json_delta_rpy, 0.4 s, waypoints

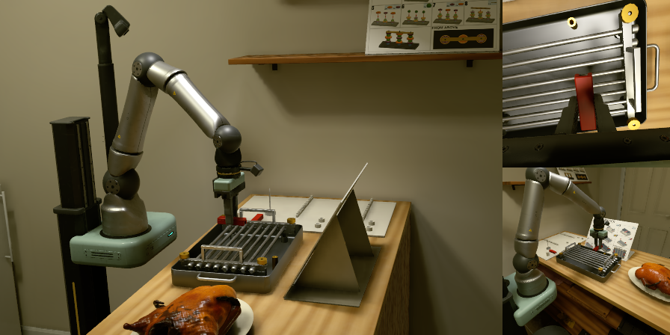R 462 -145 159, 0 1 -100, -6 -100 -1, 21. Base. Camera 1052 -1711 690, -31 92 -23, 95 31 -4

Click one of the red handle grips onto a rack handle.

{"arm": {"position": {"x": 1.2, "y": -41.5, "z": -3.2}, "rotation": {"roll": -0.4, "pitch": -0.1, "yaw": 4.7}, "grip": 0.00}}
